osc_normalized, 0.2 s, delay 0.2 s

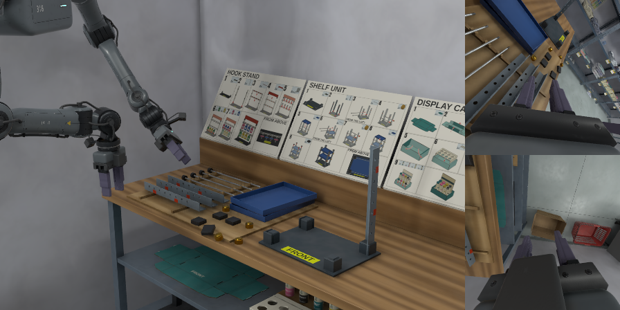R 211 35 139, 3 -1 -100, -29 -96 0, 48. L 344 329 154, 68 -51 -53, -22 -82 52, 32. Base. Camera 898 -1592 754, -19 94 -28, 98 19 -1

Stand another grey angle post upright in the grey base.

[0.000, 0.000, 0.000, 0.000, 0.000, 0.000, -0.02, -0.269, 0.043, -0.116, 0.200, -0.281, -0.149, 0.32, 0.000, 0.000, 0.000]
